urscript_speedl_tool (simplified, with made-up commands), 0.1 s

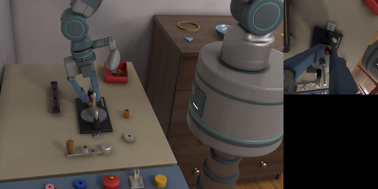R -90 607 949, 24 97 5, 94 -25 23, 18. Base. Camera 652, 5 52 85, 100 -10 0

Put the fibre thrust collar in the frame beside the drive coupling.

speedl(in_tool([-0.001, 0.002, -0.005, -0.02, 0.08, 0.02]), a=5)
rq_move(161)
set_base([0.000, 0.000, 0.00])
